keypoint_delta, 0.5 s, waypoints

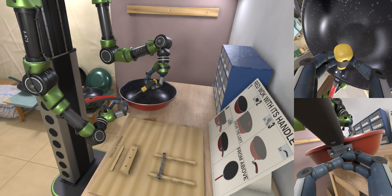R -105 510 850, 77 -35 53, 61 19 -77, 0, tips 0 -8 128, 12 8 131, -12 3 128. L 29 440 937, -46 89 9, 61 39 -69, 25, tips 0 21 144, 12 -21 145, -12 -21 146. Base. Camera 1439, 1 49 87, 100 -2 0

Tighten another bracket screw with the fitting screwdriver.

R500499500500501501500501501t500505496i500493496m500499499 L497501498491494511509505490t500474487i500522492m500523491 B500500500
